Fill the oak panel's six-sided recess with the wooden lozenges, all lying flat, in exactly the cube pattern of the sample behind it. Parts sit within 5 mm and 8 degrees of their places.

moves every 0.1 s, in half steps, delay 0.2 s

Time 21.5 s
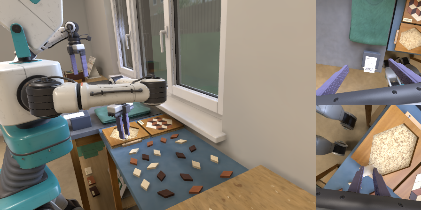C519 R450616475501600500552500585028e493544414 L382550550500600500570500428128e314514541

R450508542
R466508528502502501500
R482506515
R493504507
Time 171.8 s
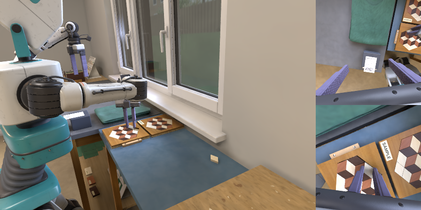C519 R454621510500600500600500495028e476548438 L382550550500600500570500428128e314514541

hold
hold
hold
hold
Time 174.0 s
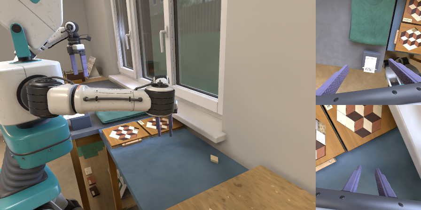C519 R504616468502600509599499486043e499544387 L382550550500600500570500428128e314514541

R579500433503504499500
R579500433504504500500
R579502433
R579504433503504499500
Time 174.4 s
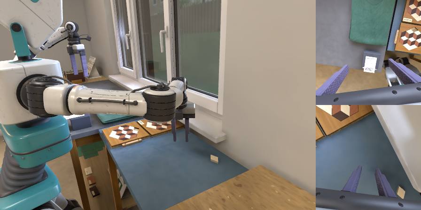C519 R521616454502599512599500483043e498543374 L382550550500600500570500428128e314513541

R577506437504504498500
R573512439504504498500
R565518444503504499500
R551518459503504499500
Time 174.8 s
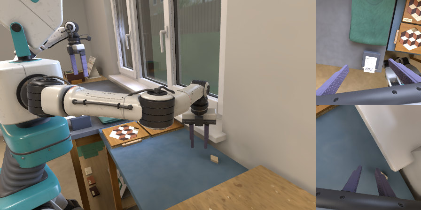C519 R539616439503599515598500481043e497543366 L382550550500600500570500428128e314513541

R533514473
R516508486
R505502496
R500500500501500498500
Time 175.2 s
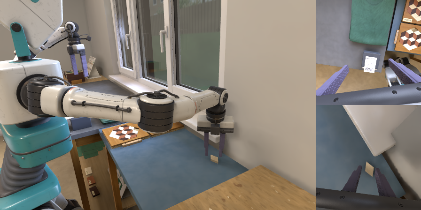C519 R550620429503599517598501478043e496545364 L382550550500600500570500428128e314513541

hold
hold
R501512503
R500524504500502500500
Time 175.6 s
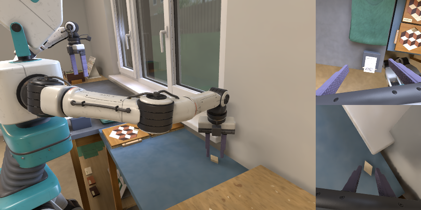C519 R551620429504598517598500478043e496545364 L382550550500600500570500428128e314513541

R498524503
R499518502
hold
R499502502
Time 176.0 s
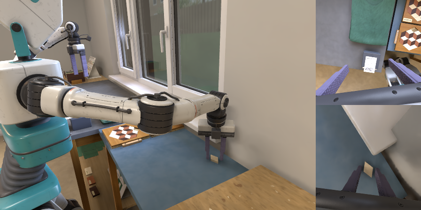C519 R551624430504598517597500478043e496546365 L382550550500600500570500428128e314513541

R499500502500500500460
R500500500500500500460
R500500500500500500460
hold
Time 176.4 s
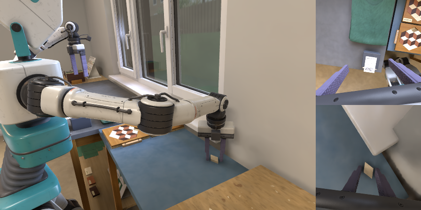C519 R551625430504598517597500477043e496546365 L382550550500600500570500428128e314513541

R500500500500500500490
R500500500500500500490
R500500500500500500490
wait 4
R490500494
R480498487
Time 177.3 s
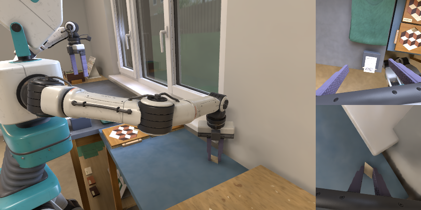C519 R551625430504598517597500477028e496546365 L382550550500600500570500428128e314513541

R476498485
R479500489499500502516
R487500494
hold
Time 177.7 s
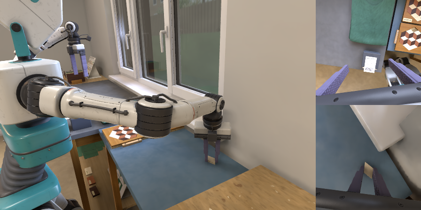C519 R546625427504598517597500477028e495546360 L382550550500600500570500428128e314513541

hold
hold
R500500500
hold
hold
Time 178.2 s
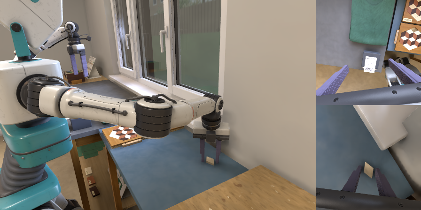C519 R545625427503599517597500477044e495546359 L382550550500600500570500428128e314513541

R500500500492500502503
R502500501482500503500
R502498504478500505500
R501498503478500505500
hold
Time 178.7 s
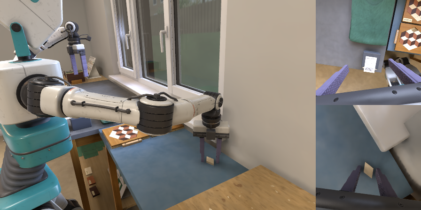C519 R546625427502600508597500477047e496546363 L382550550500600500570500428128e314513541

R500498500496502500500
hold
R500500500500500500460
R500502500500498500460
